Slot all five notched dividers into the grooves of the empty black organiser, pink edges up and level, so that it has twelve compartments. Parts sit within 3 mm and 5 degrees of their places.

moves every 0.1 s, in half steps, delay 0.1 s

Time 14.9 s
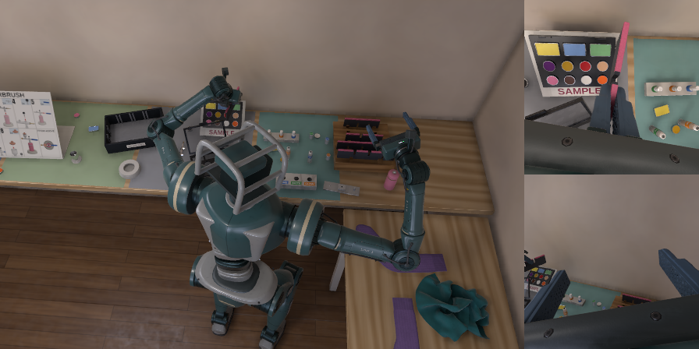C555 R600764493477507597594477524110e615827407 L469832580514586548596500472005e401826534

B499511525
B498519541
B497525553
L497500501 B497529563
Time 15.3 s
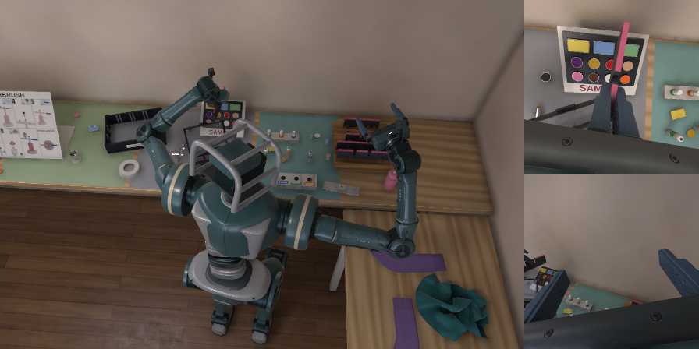C555 R586764507467507594591477534110e611827423 L447832579509586550598500482005e384826527

B496531570
B495532573
B495532572
B496531568
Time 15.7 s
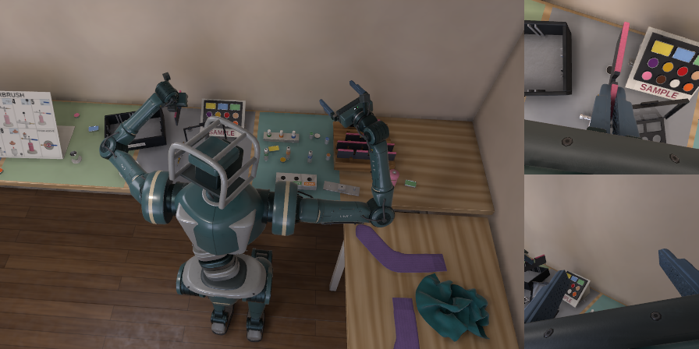C555 R554764530448507585582477553110e596827453 L403832571498586550600500503005e353826506

B497527560
B498522550
B498515536
B499509521
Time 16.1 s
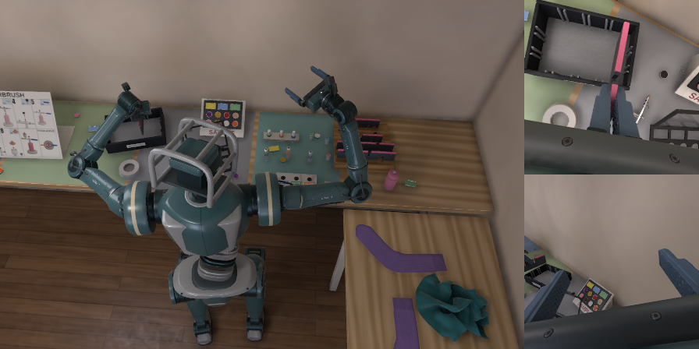C555 R529764542435508576573477564110e582827472 L373832559491586549598500518005e333826488

hold
hold
hold
hold
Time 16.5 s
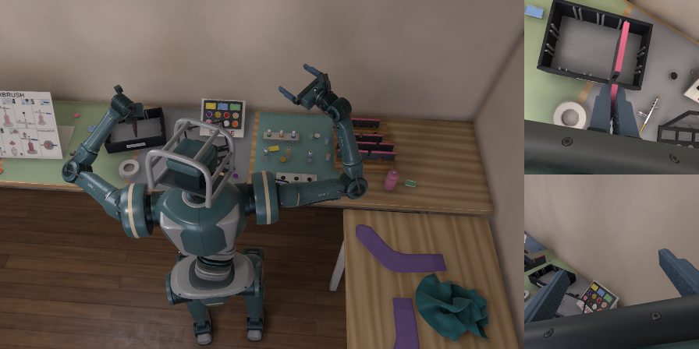C555 R527764543434507575572477565110e581827473 L371832558490586549598500520005e332826486

hold
hold
hold
L487504510e492490492
L469510522e487484486
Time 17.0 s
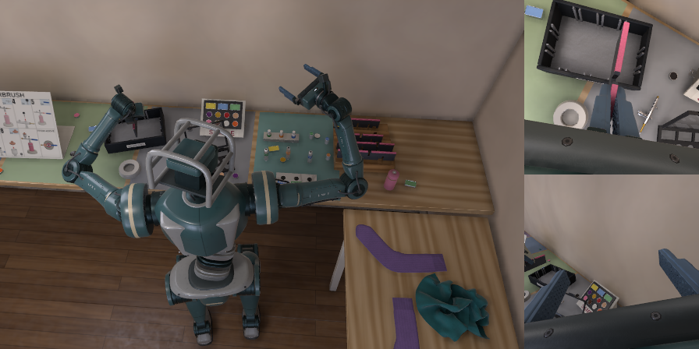C555 R527764543434507575572477565110e581827473 L371832558490586549598500520005e332825486

L450518536
L436526545
L426536551
L423542554
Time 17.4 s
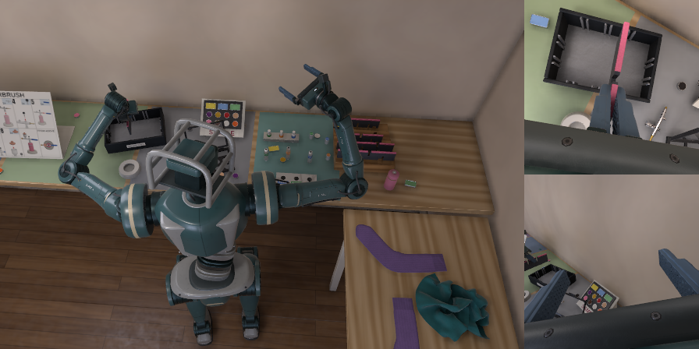C555 R527764543434507575572477565110e581826473 L359836566490587549598500520005e330825483

L424554553
L430562549
L445570538
L462570528
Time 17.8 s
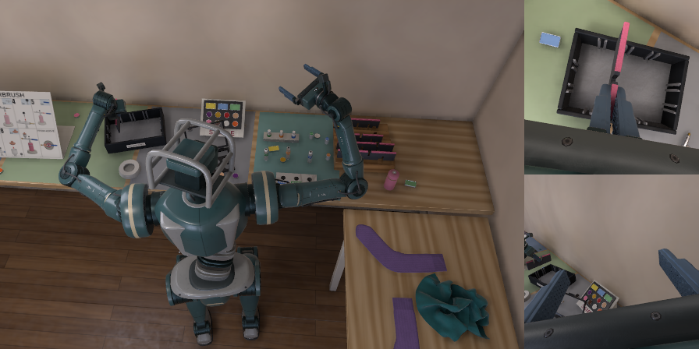C555 R527764543434507575572477565110e581826473 L343848577490587549598500520005e330829483

L480560516499500502500
L493544506
L500522500
L500508500
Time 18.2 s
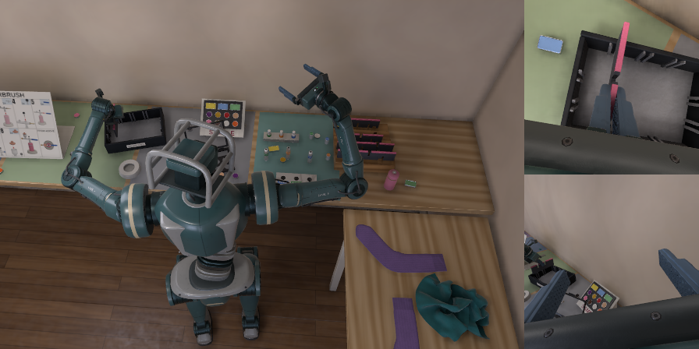C555 R527764543434507575572477565110e581826473 L340860580489587549598501520005e331832482

hold
hold
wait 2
L500502500
L497506501
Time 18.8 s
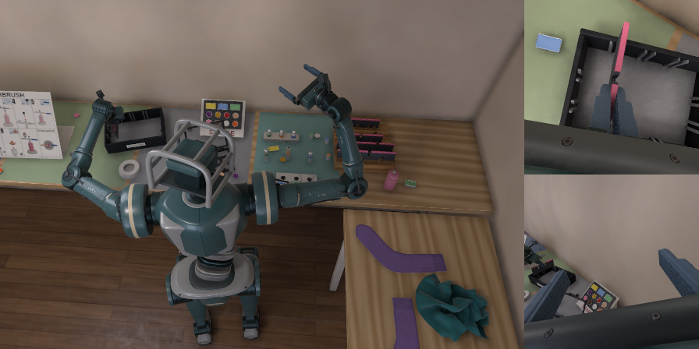C555 R527764543434507575572477565110e581826473 L340860580489587549598501520005e331832482

L495510502
L495510502
L496510500503500499500
L497510501
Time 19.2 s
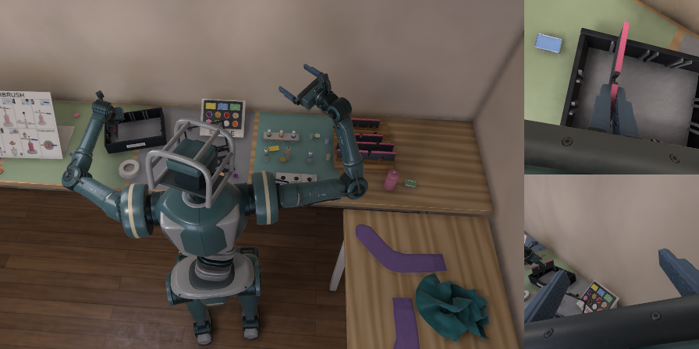C555 R527764543434507575572477565110e581826473 L339862581490587549598501520005e330833482

L498510499500500500500
L501512503
L500512504
L499512502
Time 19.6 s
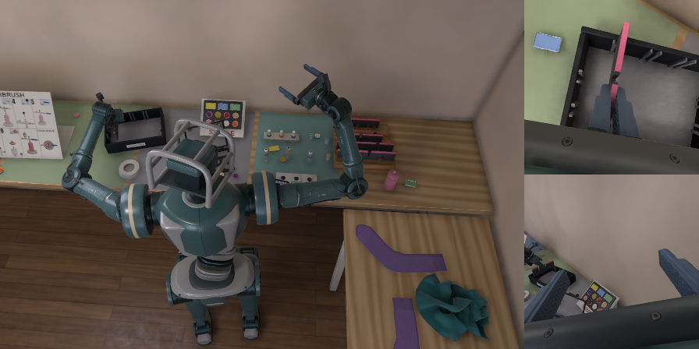C555 R527764543434507575572477565110e581826473 L339864581490586549598501520005e331834482

L498510499
L500510500502500501500
L500510500504500500500
L501510498506500500500
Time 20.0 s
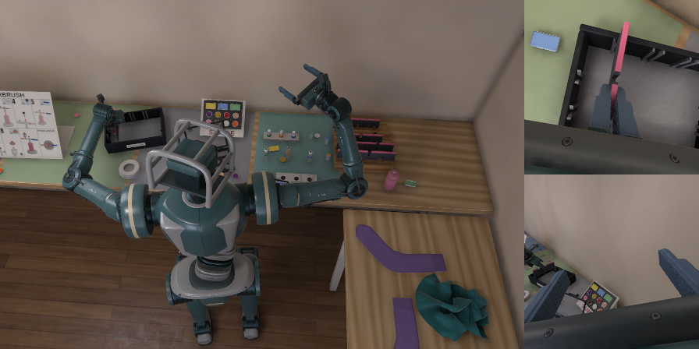C555 R527764543434507575572477565110e581826473 L339866581490586550598501520005e330835481

L501510498506500500500
L501510498506500502500
L499510497506500502500
L499512497
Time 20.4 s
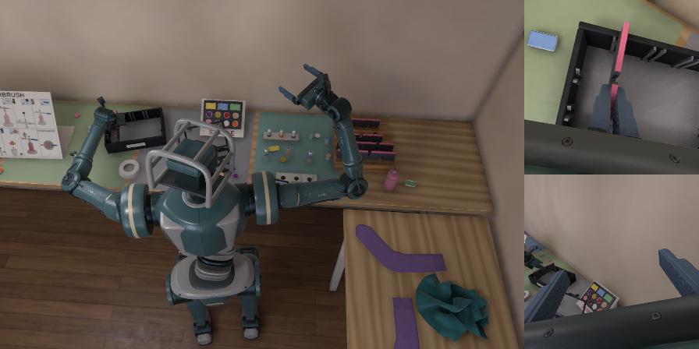C555 R527764543434507575572477565110e581826473 L339869581489584554598501519005e329836478

L500512500
L500512500
L500512500
L500512500
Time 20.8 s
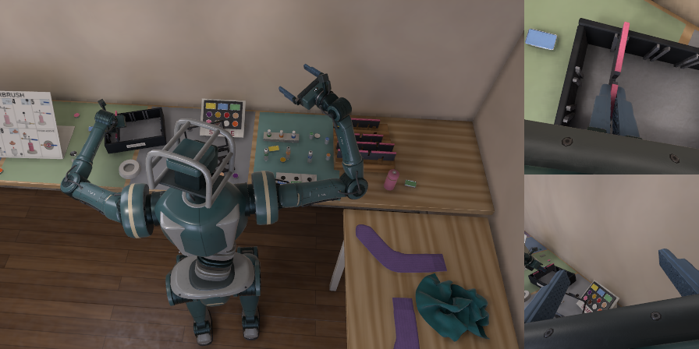C555 R527764543434507575572477565110e581826473 L339871581489583555598501519005e329837478

L500512500
L500512500
L500512500
L500512500
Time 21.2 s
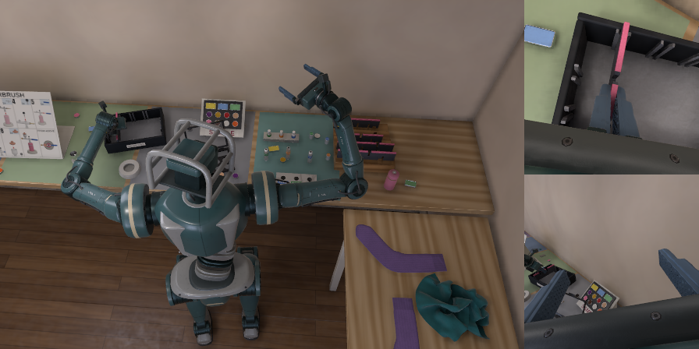C555 R527764543434507575572477565110e581826473 L339874581489583554598501519005e329838478

L500512500
L500512500
L500512500
L500510500
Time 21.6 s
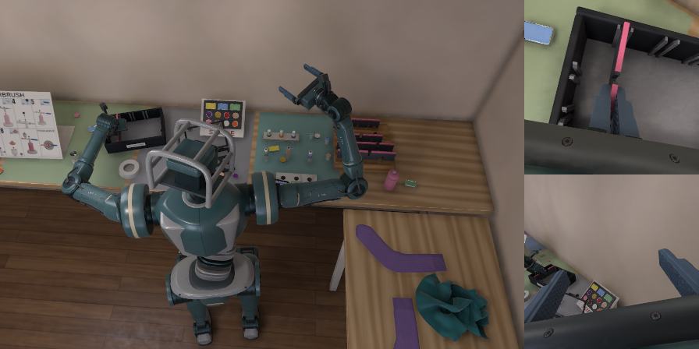C555 R527764543434507575572477565110e581826473 L339876581489583554598501519005e330839477

L500510500
L500508500
hold
hold
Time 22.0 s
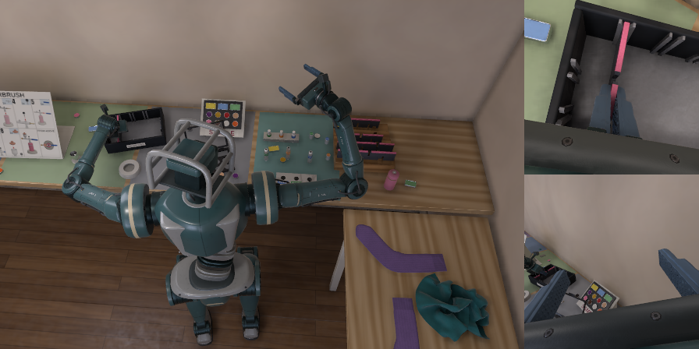C555 R527764543434507575572477565110e581826473 L339878581489583554598501519005e330840477

L500500500500500500510
hold
hold
hold
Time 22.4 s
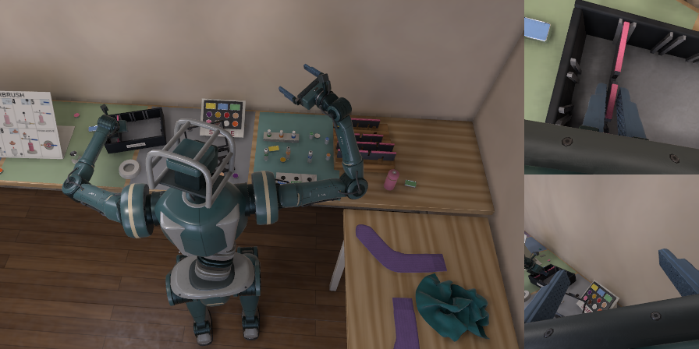C555 R527764543434507575572477565110e581826473 L339878581489583554598501519015e330840477

hold
hold
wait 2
L500482500500500500507
L500460500
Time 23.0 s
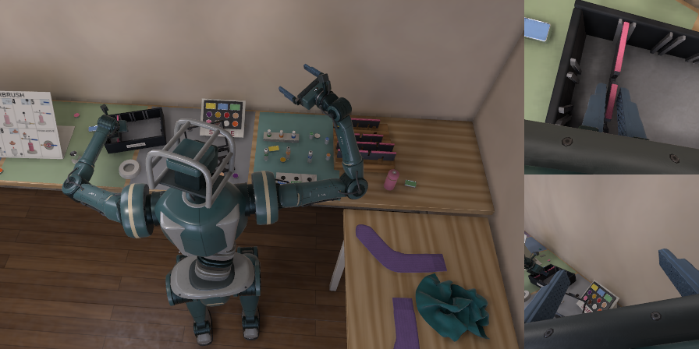C555 R527764543434507575572477565110e581827473 L339877581489583554598501519018e330839477

L502434501
L508418501500502500500
L527408503500508500500
L550412504500514500500
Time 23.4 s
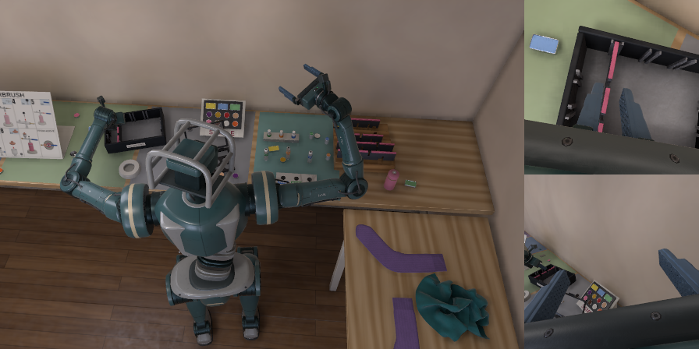C555 R527764543434507575572477565110e581826473 L341861581490583555599501517022e329834480

L576428506500520500500
L591442506500524500500
L602458506500528500500
L607470508500530500503
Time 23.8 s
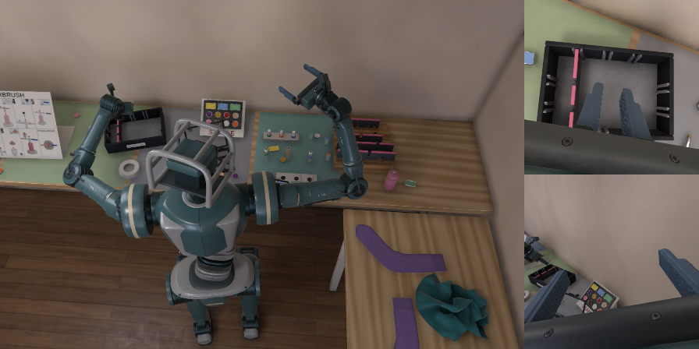C555 R527764543434507575572477565110e581826473 L359847582499583556600501500022e333830487

L610482507500532500500
L612488508501532498500
L612492508501530498500
L612494506501530498500
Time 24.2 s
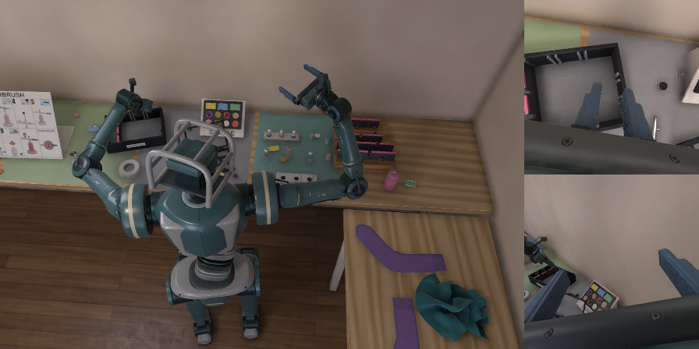C555 R527764543434507575572477565110e581826473 L383844583512583555597501478025e340830495

L612498506502532501500
L611500505502532501500
L612500506500532500500
L612500506501530498500
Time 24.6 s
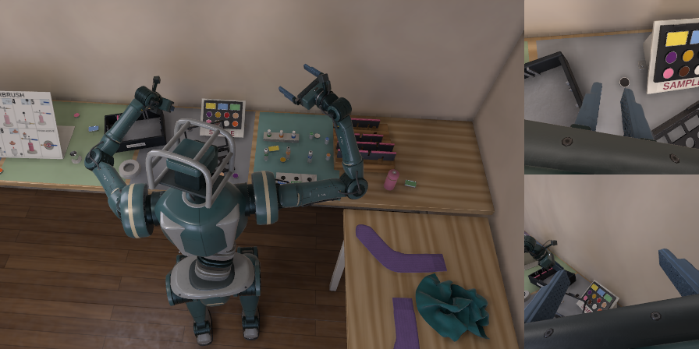C555 R527764543434507575572477565110e581826473 L407844585524583551589502455025e351830503

L611500505501530498500
L611500503501532498500
L613498504500532500500
L611500503500530500503
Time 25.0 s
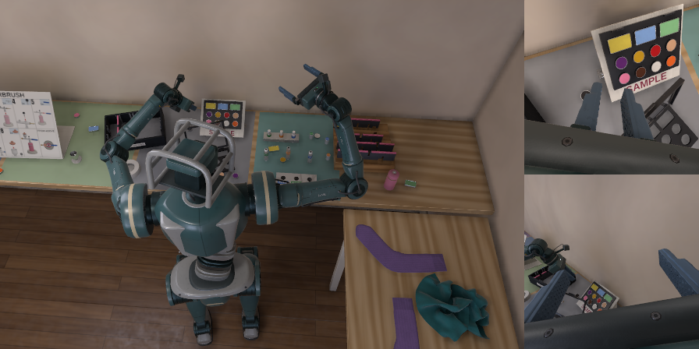C555 R527764543434507575572477565110e581826473 L431844586535583544577502436025e365828511

L611500503501532498500
L609500505501532498500
L602500504502528501500
L592500502502526501500
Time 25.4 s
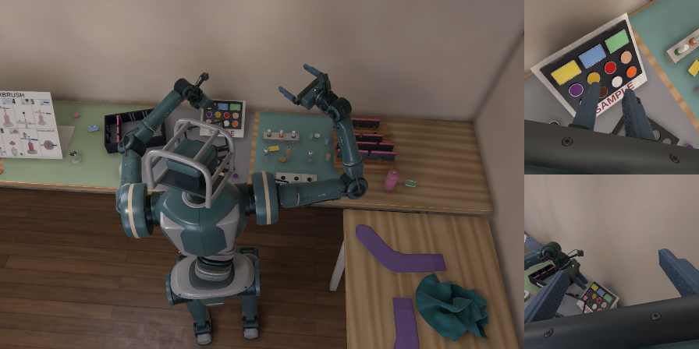C555 R527764543434507575572477565110e581826473 L454844586544583535561502421028e382825516

L569498501501520498500
L546500500501512498500
L523500501501506498500
hold
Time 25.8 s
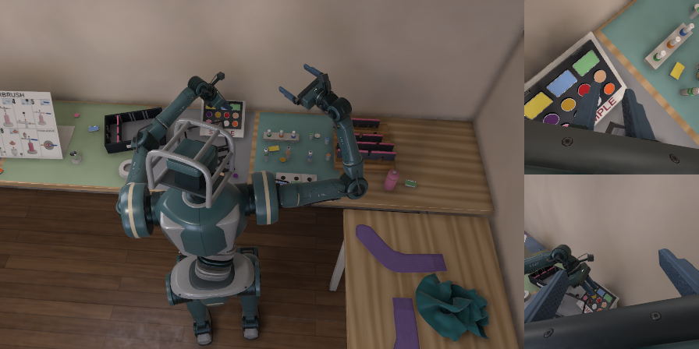C555 R527764543434507575572477565110e581826473 L465844587548582531552502415028e391823517

L500498500500500500500
hold
hold
B500497496
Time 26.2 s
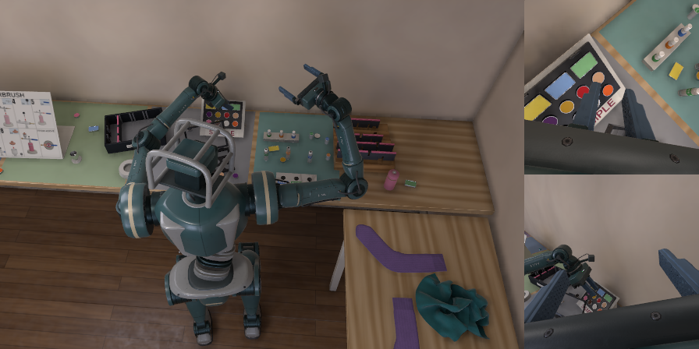C555 R527764543434507575572477565110e581826473 L465844587547582531552502414028e391823517

B500493490
B499488483
B499483477
B498478470
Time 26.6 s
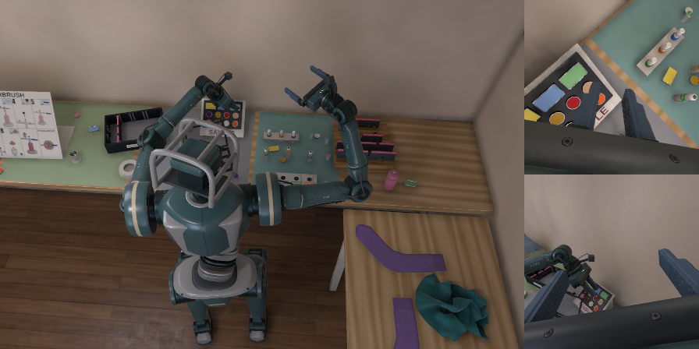C555 R536764540438507578575477562110e587826467 L476844586549582529548502412028e399823520

B498475464
B498472459
L500500500 B498468455
B497465451
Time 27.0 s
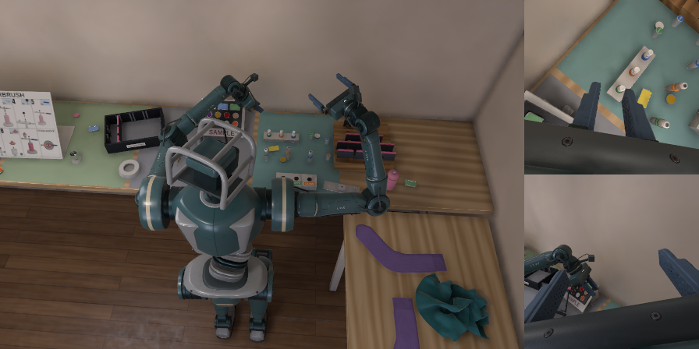C555 R560764529447507585582477553110e602826452 L506844583552582523537502407028e422823526

B497464449
B496463447
B496462446
B496462446
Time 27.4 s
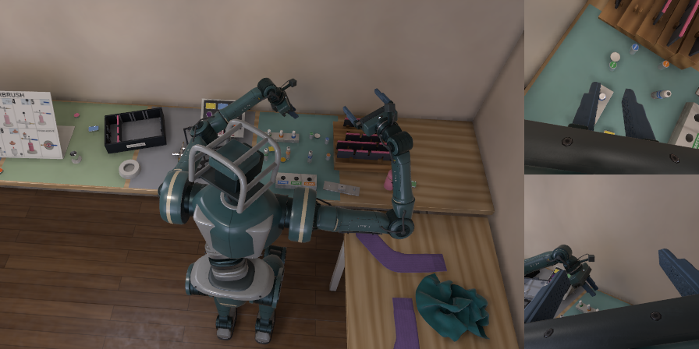C555 R590764511461507592589477539110e619827428 L544844572555582514522502403028e452823529

B497463448
B497465451
B497468453
B498470456
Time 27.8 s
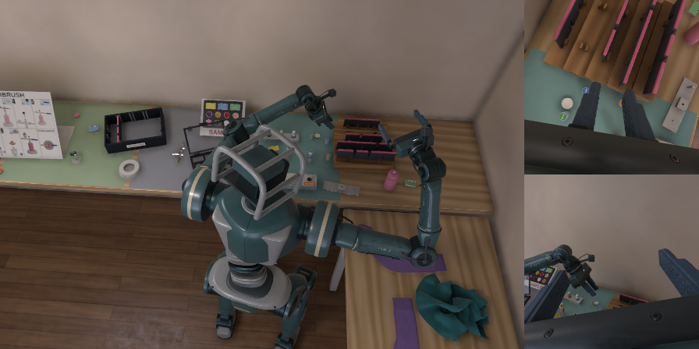C555 R615764490475507597594477526110e631827403 L579844557556583506508502400028e482823528

B498473462
B498476467
B499481473
B499486479
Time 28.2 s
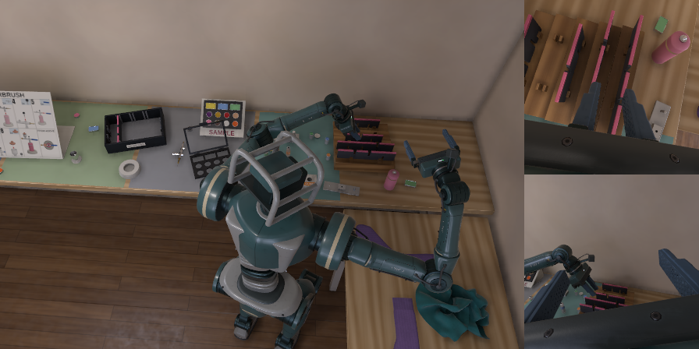C555 R630764473485507599596477516110e638827385 L602844543556583500497502400028e502823524

B499491487
B500495494
hold
hold
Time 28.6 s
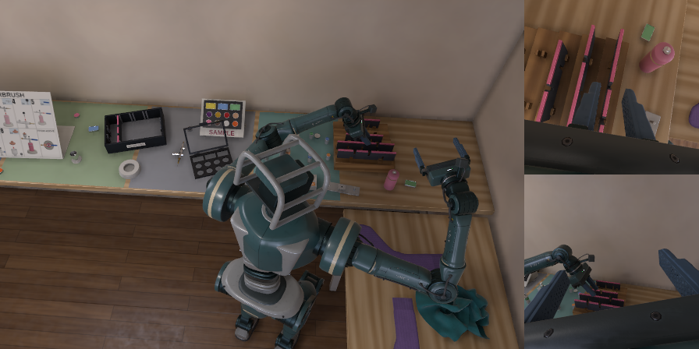C555 R634764469488507599596477513110e639827380 L607844540557582499495502400028e507823523

hold
hold
hold
hold
L499516497
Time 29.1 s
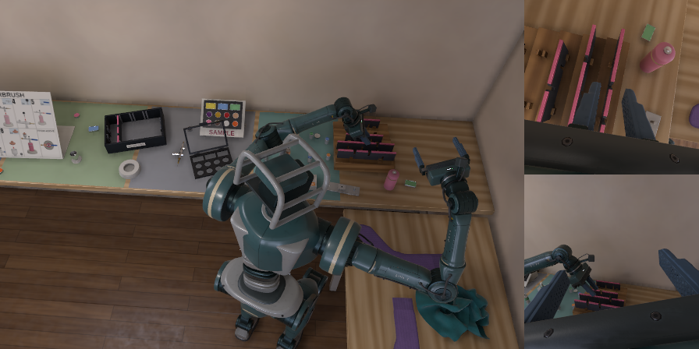C555 R634764469488507599596477513110e639826381 L607844540557582499495502400028e506823523

L499536497
L499556497500502500500
L498566495500502500495
L498564495
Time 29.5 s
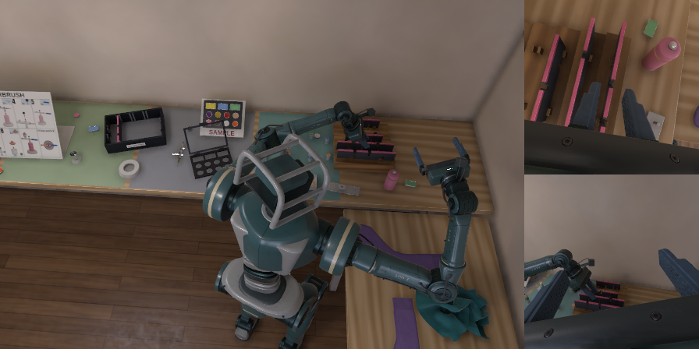C555 R634764469488507599596477513110e639826381 L607853539557582498494502400028e505829524

L499556497500500500492
L500546500
L500534500
L499520502
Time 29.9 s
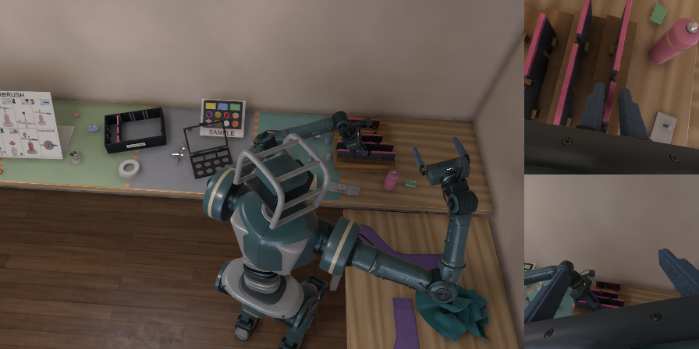C555 R634764469488507599596477513110e639826381 L607864538557582498494502400019e503834523

hold
hold
L501500498500500500481
hold
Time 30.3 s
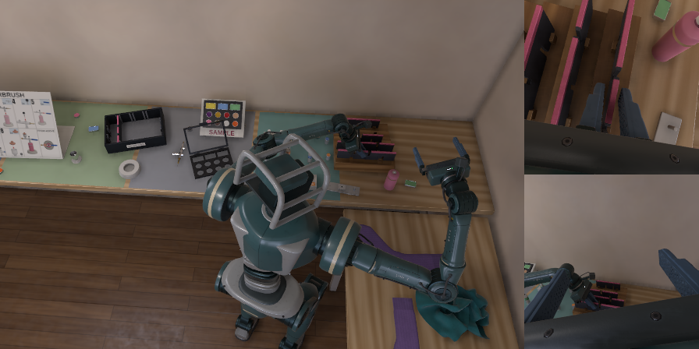C555 R634764469488507599596477513110e639826381 L607866539557582498494502400018e503835523

hold
hold
hold
hold
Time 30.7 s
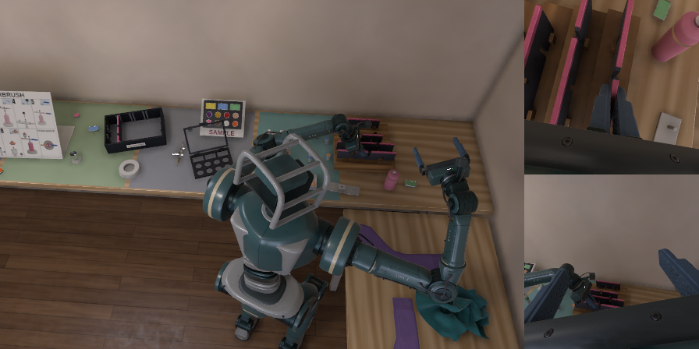C555 R634764469488507599596477513110e639826381 L607866539557582498494502400005e503835523

L500482500
L500460500
L499432502
L493414501500498500500
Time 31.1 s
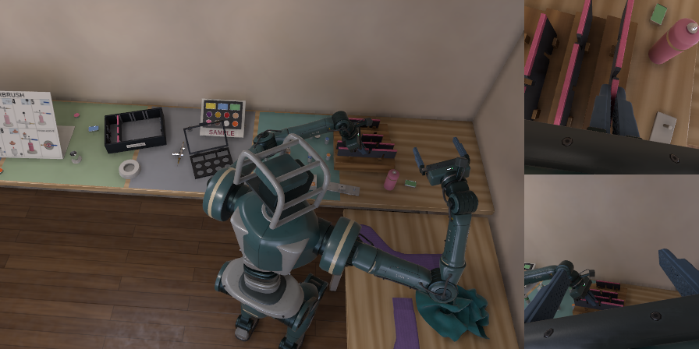C555 R634764469488507599596477513110e639827381 L606858539557582498494502400005e504831524

L472408505500490500500
L447414512500480500500
L423432518500468500500e437488532
L406452521499462502500
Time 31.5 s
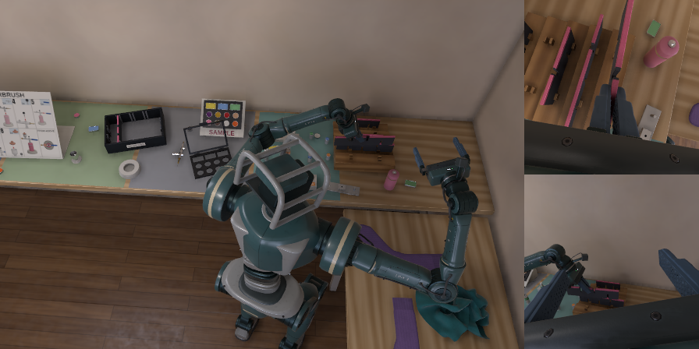C555 R634764469488507599596477514110e639827381 L596840541557582506508502400005e496824529

L397470524497458501500
L392478524497456501500
L390488523499456502500
L389492523499456502500
